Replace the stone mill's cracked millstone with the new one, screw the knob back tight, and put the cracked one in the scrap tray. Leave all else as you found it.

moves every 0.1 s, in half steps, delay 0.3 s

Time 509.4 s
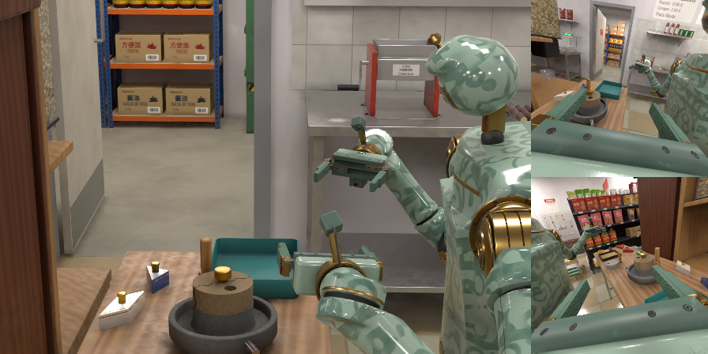C517 R541627673460508409409494540110e610674705 L522614546490506599599508510110e582655474

hold
R501494499e507492504 L501494499
R503484500e520474514 L503484500e501486499
R503470500e527454521 L504470501e503470500
R503458500e527442521 L503458500e503458497
R503448500e521436521 L503448500e500450497
R501448501e516438518 L501446499e499448496
R500450500e513442515 L500450500e501448496
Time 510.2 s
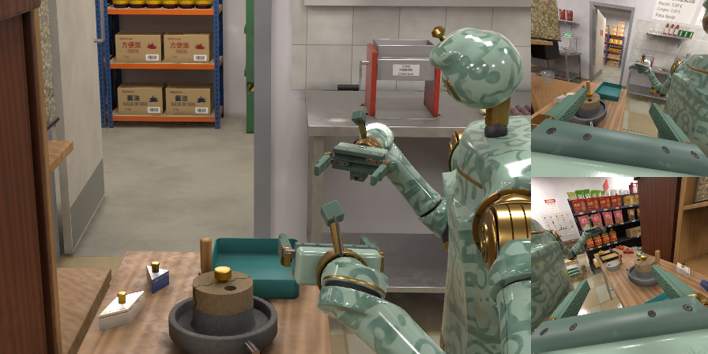C517 R541622673460508409409494540110e613669707 L522609546490506599599508510110e582652474

R500456500e513446510 L500456500e503452497
R500458500e514448508 L500458500500500503500e504454499
R500460500e513448507 L500460500e506454497
R500458500e511448508 L500458500500500500500e504454499
R501458501e511448508 L500458500e504452499
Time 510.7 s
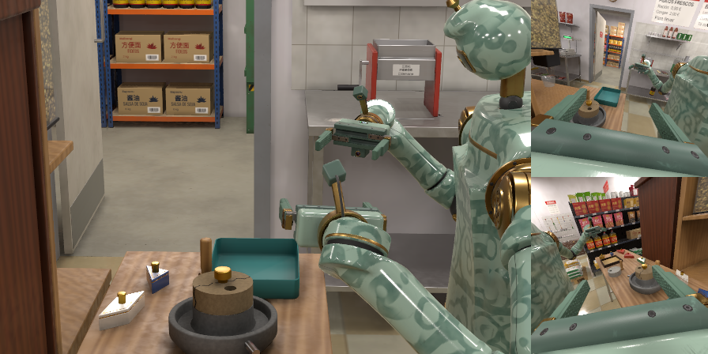C517 R541608673460508409409494540110e617653712 L522596546490506599599508509110e582638473

R500458500e511446508 L500458500e504452499
R500458500e513444510 L500458500e504452499
R500462500e514446508 L500462500e506452497
R500472500e517450505 L499474501e510458498
Re513468504 L497488500
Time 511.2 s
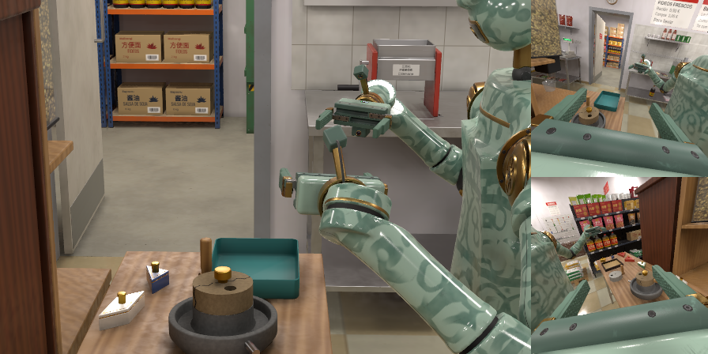C517 R541596673460508409409494540110e621635715 L522583546490506599599508509110e583623473

R499496501
hold
hold
R501498499
R501498499500500500497 L503498500500500500497
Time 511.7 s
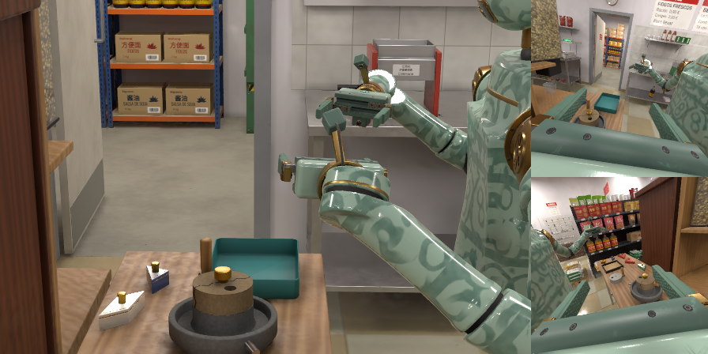C517 R541593673460508409409494540110e623628716 L522580546490506599599508509110e585617473

R490504499501502499500 L497506509497500497500
R475514497506506497494 L489516523494500497494
R452526495511514494500 L476532544489502497500
R431540494517520491491 L468548564483502497492
R411552491521526487500 L461558577482500496500
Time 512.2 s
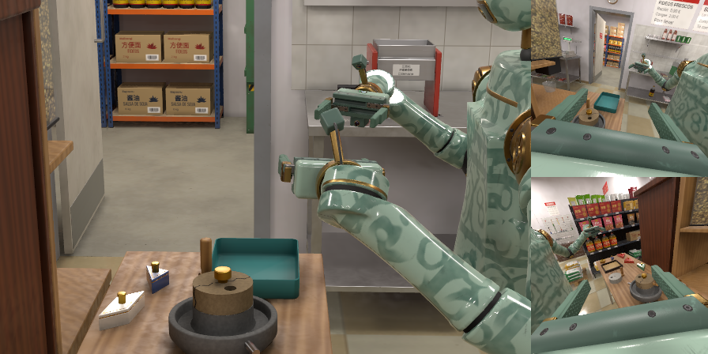C517 R539593672459509409409495541101e623628716 L521581548490507599599507509101e584617472

R399560491524530481490 L460562584484498496493
R398564490527534478500 L460564590487496496500
R399566488528536477487e432476512 L461562591490492496493
R408570483527540473500e424484501 L464562594484488496500
R421572478528546469490e418490490 L464562594477484495493e443516553
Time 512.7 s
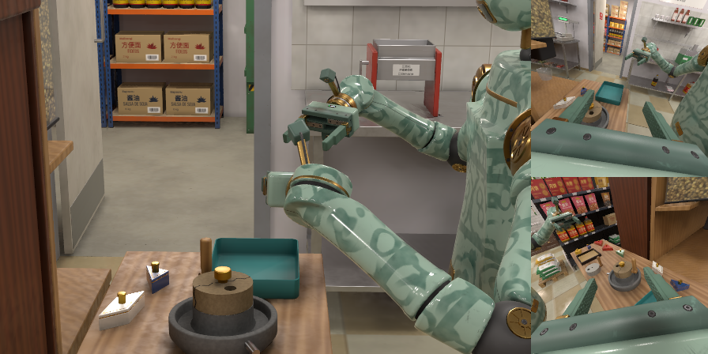C517 R515608670442534426421497561082e611621722 L511597569491522597600505508086e569616478

R443566478526546467500 L467562594469478492500e436508560
R464554479521542470496 L473562594463474489492
R483540483515534476500 L484560596462468488500
R493526490511524483500 L494560595463464486494
R500512494506514489500 L507554585469462486500
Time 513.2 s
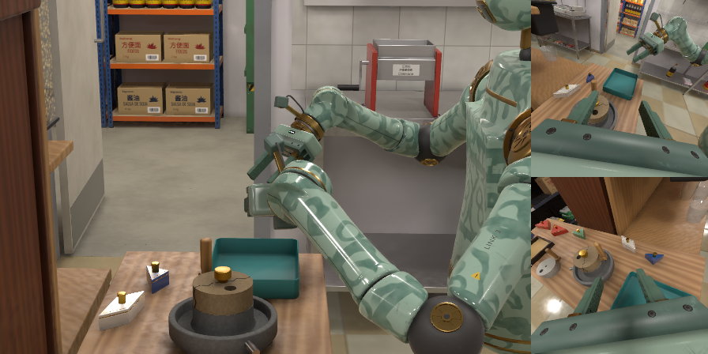C517 R497625665435562457445500583055e594619720 L503612592481541589598502520063e557620490

R501504499 L516548569472464486497
L518536548480470489500
L515522531487478493500e472482540
L510512515493488496500e480480517
hold
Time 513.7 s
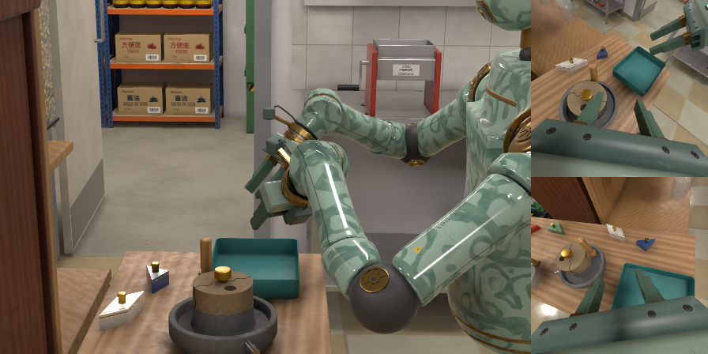C517 R495630663437572471458500591055e585618717 L503628614465568564587500549055e540619512

hold
R501498499
hold
hold
R501498499
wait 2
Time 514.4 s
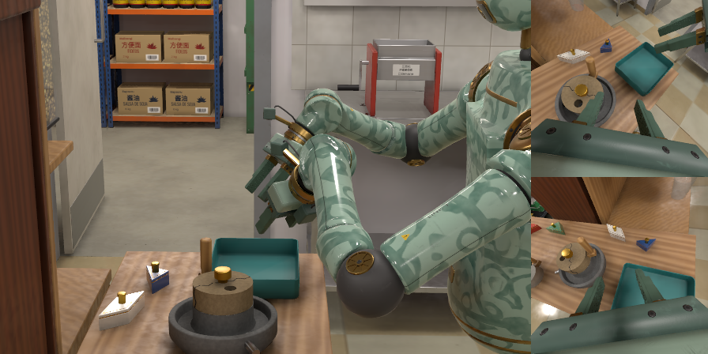C517 R495630663437572471458500591055e585618717 L505630617462572558583500555055e536616518

hold
B502501500
B506502500
B512504500
B517506500
B521507500
B524508500
B525509500
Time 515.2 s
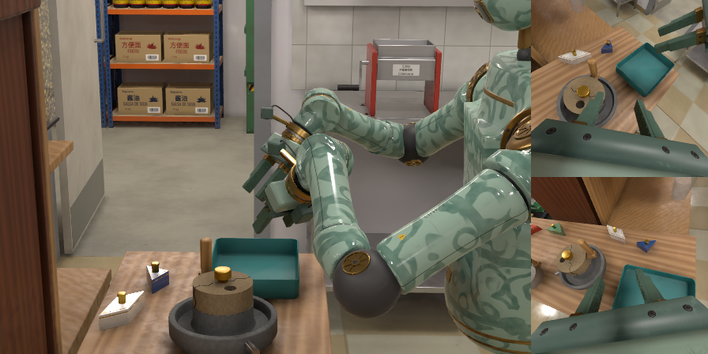C517 R492630662437572471458500591055e580618716 L501630616462572558583500555055e532616517

B525509500
B523508500
B520507500
B516505500
B512504500
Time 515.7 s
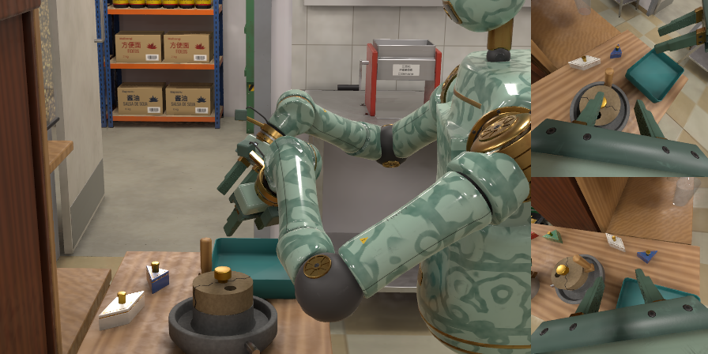C517 R480630659437572471458500591055e569618713 L489630613462572558583500555055e521616514

B507502500
hold
hold
hold
hold
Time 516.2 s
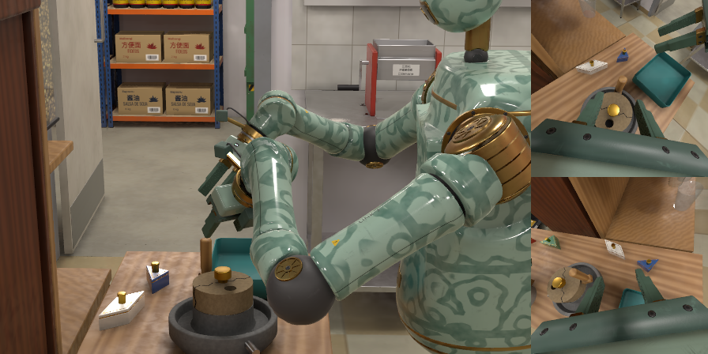C517 R471630657437572471458500591055e561618712 L481630612462572558583500555055e513616512

hold
hold
hold
L503504500487516507500e484468496
L500510500473534516497
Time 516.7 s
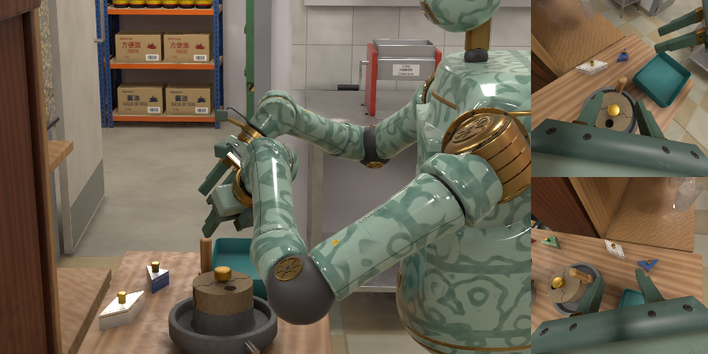C517 R471630657437572471458500591055e561618712 L481630612462572558583500555055e513616512

L499514499459554525500
L501518499447570529500
L501520499442582530500
L500522497444588526500
L501520499448592522500
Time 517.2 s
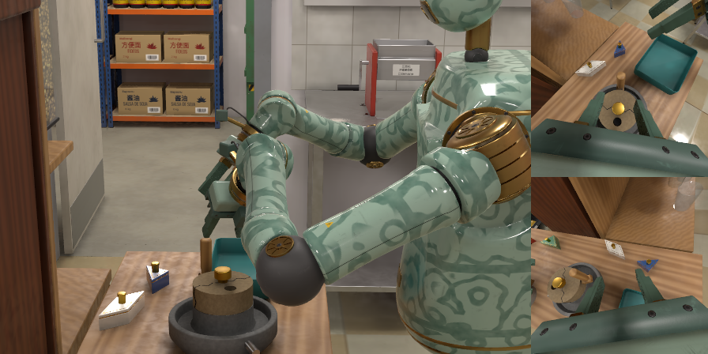C517 R471630657437572471458500591055e561618712 L481633612467579552594522526052e506603514

L500518497449596518500
L501518496453598513500
L503518497458600509500
L503518497460600503500e494462555
L500518497463602498500e498470559
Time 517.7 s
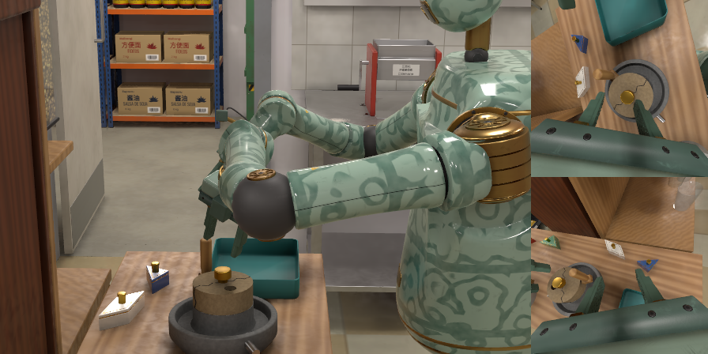C517 R472630657437572471458500591055e561618712 L481638611481593531575535444052e501587522

L501522499469602495500
L501524499473602493500
L503532497483592495500
L501538499493576499500
L501538499499558501500
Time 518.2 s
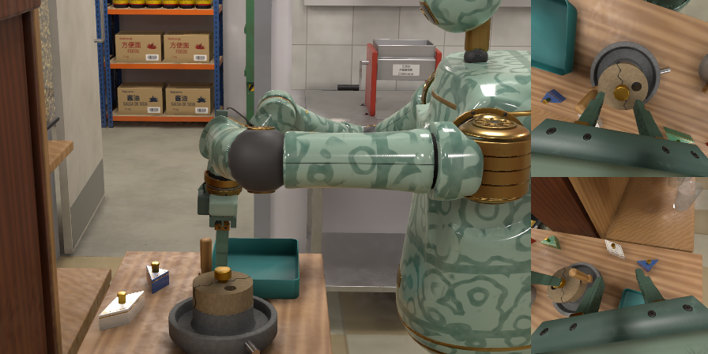C517 R471630657437572471458500591055e561618712 L481644611498600505485505401052e500576541

L501528499500542500500
L500514500500524500500
hold
hold
hold
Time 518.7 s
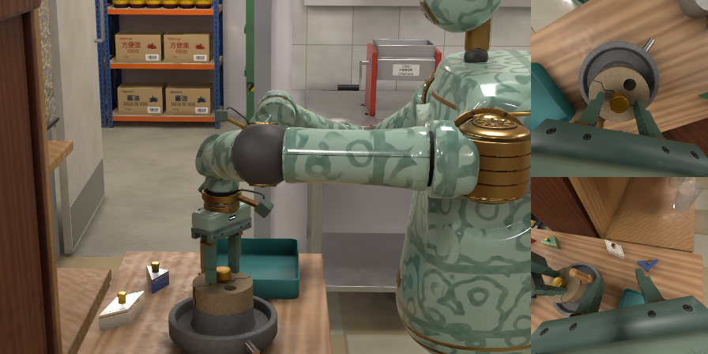C517 R472630657437572471458500591055e561618712 L481653611500600500434500425052e500578544

hold
hold
L501500499500500500469
hold
L503500500
hold
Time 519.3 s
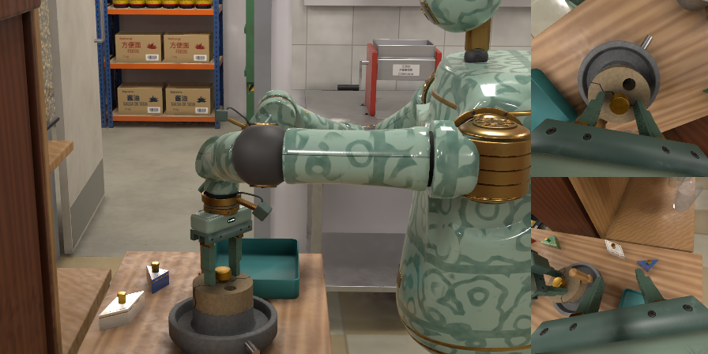C517 R472630657437572471458500591055e561618712 L481653611500600500433500426037e500578544

L500500500500492500500
L500500500500450500500
L500500500500404500500e500518494
L500500500500380500500
L500500500500376500500
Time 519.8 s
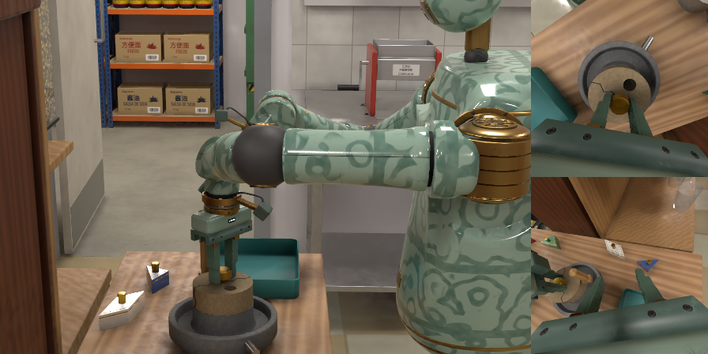C517 R472630657437572471458500591055e561618712 L481653611500600500444500417030e500579544

L501500501500378503500
L501500501500380503500
L501500501500380500500e503524494
L501500501500380500500
L501500501500380500500
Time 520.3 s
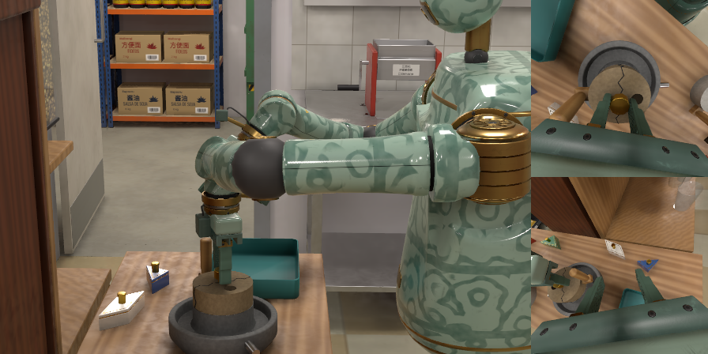C517 R472630657437572471458500591055e561618712 L481653611500600500540500408030e500582543

L501500501500380503500
L501500501500378503500e504528499
L500500503501378501500
L500500503501380501500
L500500503500378503500
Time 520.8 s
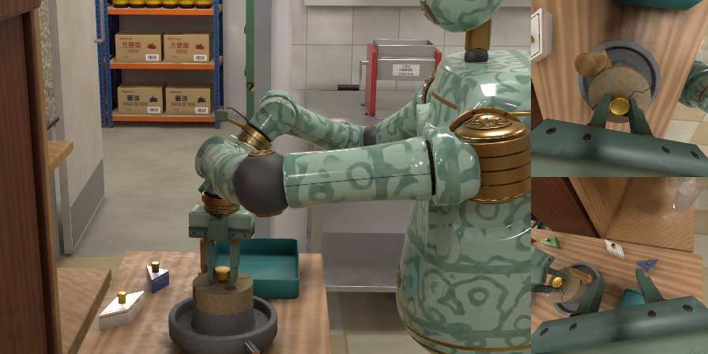C517 R471630657437572471458500591055e561618712 L481653610500600499600500508030e501589542

L500500503500378503500
L500500503500378503500e507530501
L499500501499380501500e506520503
L499500501499380501500e501506504
L499500501499378501500
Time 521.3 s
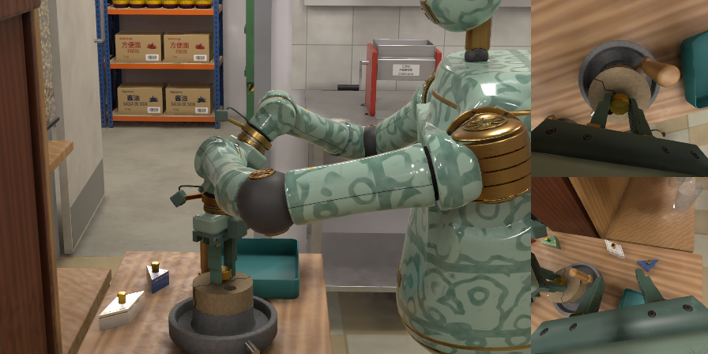C517 R472630657437572471458500591055e561618712 L481653611501600500536499593030e503596541

L499500501499378501500e500500503
L500500500499378501500e497492503
L500500500499380501500
L500500500497380500500e501502504
L500500500499378501500e499494504
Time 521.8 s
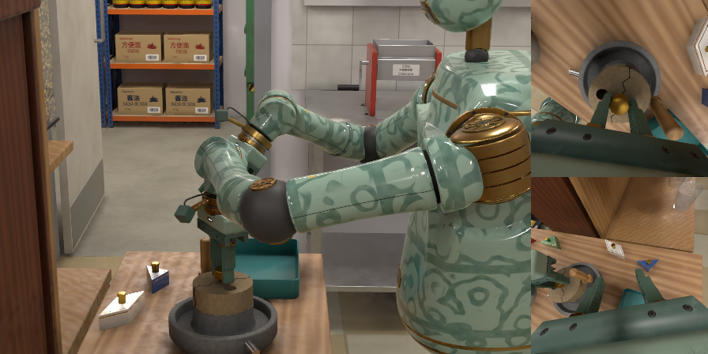C517 R472630657437572471458500591055e561618712 L481653611500600501440500580030e503598541

L500500500500378500500
L500498500500380500500
L500498500499378501500
L501498501500386500500e514540508
L501500501501428501500
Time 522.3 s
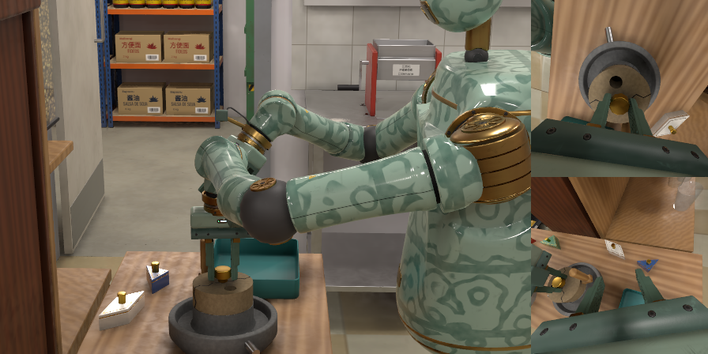C517 R472630658437572471458500591055e561618712 L481653611500600500402500480030e503598542

L501500501501474501500
hold
hold
L501500501500552500516
L501500501500602500500
